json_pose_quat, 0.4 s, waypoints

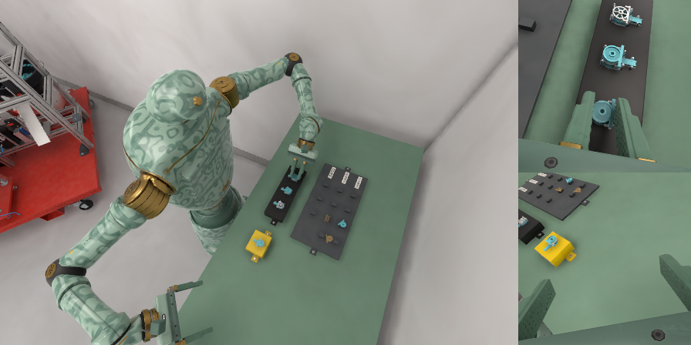R 350 -424 171, 58 60 -55, 69 -72 -5, 110. L 423 138 58, -3 -67 -74, -100 5 -1, 22. Base. Camera 565 -361 916, -29 45 -85, 91 42 -8
{"right": {"position": [0.350, -0.424, 0.171], "rotation": [0.197, -0.821, -0.317, -0.432], "gripper": 0.110}, "left": {"position": [0.423, 0.138, 0.058], "rotation": [0.257, 0.639, -0.679, 0.253], "gripper": 0.022}, "base": [0.000, 0.000, 0.000]}

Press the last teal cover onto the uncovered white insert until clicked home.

{"left": {"position": [0.423, 0.138, 0.057], "gripper": 0.037}}
